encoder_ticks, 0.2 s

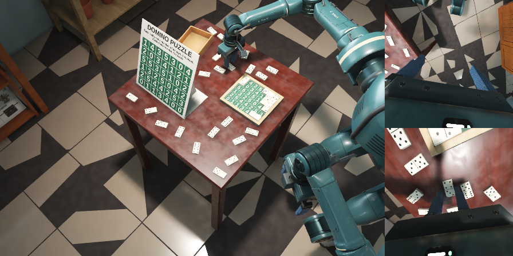R joints 54 82 -63 87 -95 81 -115, 399 -534 753, 0 -1 -100, 87 49 0, 29. L joints 90 35 -65 110 -81 113 -103, 395 131 960, 0 0 -100, 0 100 0, 110. Torso joints 261. Base. Camera 690 407 1879, -6 -50 -86, -98 18 -4
2658,2986,1335,3043,973,2971,736,29,3078,2451,1305,3301,1132,3336,873,110,261,0,0,2048

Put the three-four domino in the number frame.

2650,2983,1331,3040,970,2958,736,29,3078,2451,1304,3300,1132,3336,873,110,261,0,0,2048
